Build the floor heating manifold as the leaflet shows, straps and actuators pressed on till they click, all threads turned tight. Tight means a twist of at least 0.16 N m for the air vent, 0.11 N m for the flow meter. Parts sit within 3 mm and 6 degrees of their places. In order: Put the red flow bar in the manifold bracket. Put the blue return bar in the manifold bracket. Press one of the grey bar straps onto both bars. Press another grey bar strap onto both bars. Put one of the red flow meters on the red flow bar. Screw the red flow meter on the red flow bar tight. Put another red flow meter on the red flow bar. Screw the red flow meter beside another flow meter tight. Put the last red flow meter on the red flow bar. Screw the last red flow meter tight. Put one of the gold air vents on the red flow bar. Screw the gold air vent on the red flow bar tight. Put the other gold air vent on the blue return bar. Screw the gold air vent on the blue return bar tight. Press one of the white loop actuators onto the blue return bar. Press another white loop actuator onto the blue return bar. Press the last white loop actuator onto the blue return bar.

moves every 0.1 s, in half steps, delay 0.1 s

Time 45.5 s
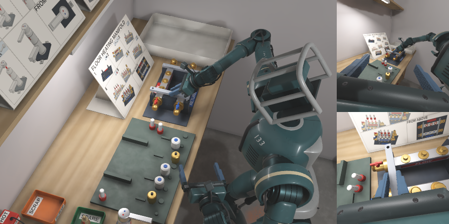C548 R518835581432571520527500596017e614784615 L538785447481507598598512518110e587843375

R500510498
R502520498
R502522500
R500518500
R500514498
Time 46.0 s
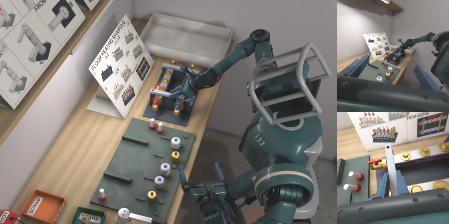C548 R518839580432571520527500596017e613785615 L538785447481507598598512518110e587843375

R500512498500500498500
R500514500498500498500
R500516500498500496500
R502524500499500494500
R502534500497500492500
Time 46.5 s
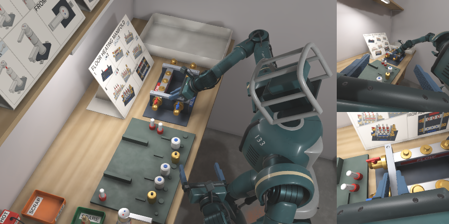C548 R518841580433571520528499596017e612785615 L539785447481507598598512518110e587843375

R500538500
R500544500497500490500
hold
hold
R500530500497500492500
R500516500496500496500
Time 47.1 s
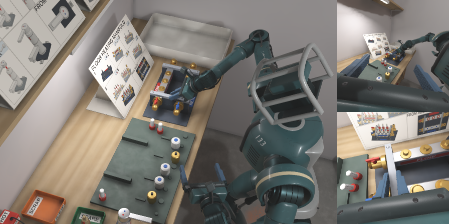C548 R518841580432571520528499596017e612785615 L539785447481507598598512518110e587843375

R500506500498500498500
R500498498
R500496498
hold
hold
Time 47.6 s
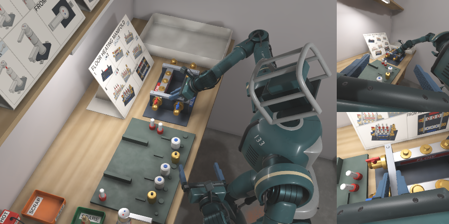C548 R518841580433571520528500596017e613785615 L538785447481507598598512518110e587843375

R500500500500500500500
hold
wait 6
R500500500500500500510
hold
hold
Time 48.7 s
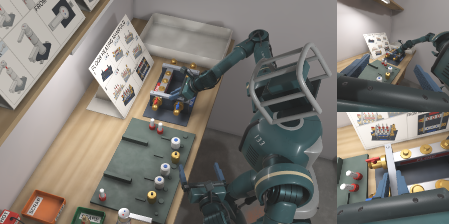C548 R518841580433571520528500596026e613785615 L538785447481507598598512518110e587843375

hold
R500496498500500498514
R499476492497498492500
R494456479496496483500
R486454458495496475500
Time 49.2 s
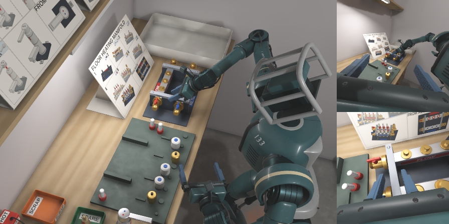C548 R518837579436574518527500596041e611785615 L538785447481507598598512518110e587843375

R479460435491494469500
R474464425492492465500
R474470419494492463500
R474482417494494463500
R474498417494494463500e387500450
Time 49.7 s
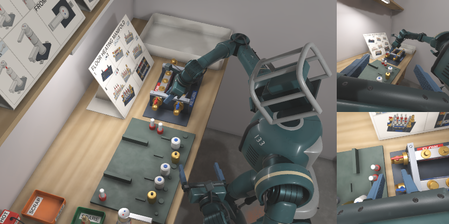C548 R512827560461592508520500598041e580790609 L538785447481507598598512518110e587843375

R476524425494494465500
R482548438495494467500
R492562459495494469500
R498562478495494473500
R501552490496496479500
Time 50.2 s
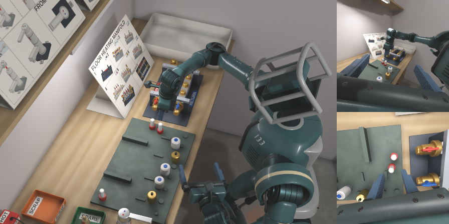C548 R507837544492600501514500599041e561794597 L538785447481507598598512518110e587843375

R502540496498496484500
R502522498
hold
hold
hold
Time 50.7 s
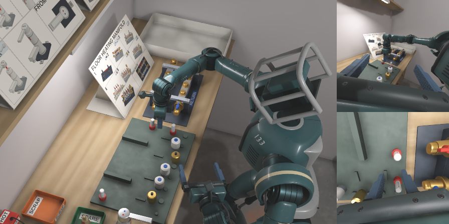C548 R508844542502600500512500599041e560796595 L538785447481507598598512518110e587843375

R520488500500486500500
R542476498500468500500
R565482497500454500500
R573500498500446500500
R555532498500450500500
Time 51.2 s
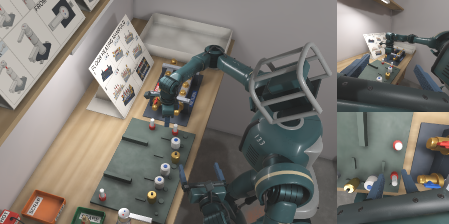C548 R519841542502600500485500599041e566795600 L538785447481507598598512518110e587843375

R526558499500460500500
R508564499500478500500
R502556500
R500542500
R500528500500500500460
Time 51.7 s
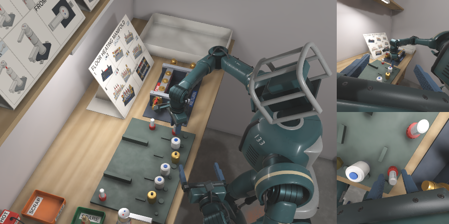C548 R524855542501600500462500592041e569800601 L538785447481507598598512518110e587843375

R500514500500500500460
R500504500500500500460
hold
hold
hold
